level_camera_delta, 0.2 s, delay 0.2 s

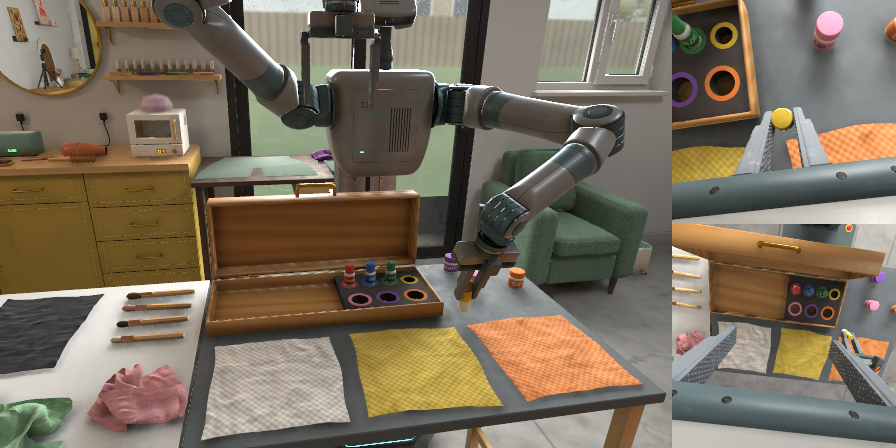R 9 89 984, 0 100 0, 99 0 15, 128. L 315 529 932, -7 90 42, 99 0 17, 27. Base. Camera 600, 0 36 93, 100 -1 0

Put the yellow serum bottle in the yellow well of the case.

R500500500500500500500 L498488503500500500492 B500500500
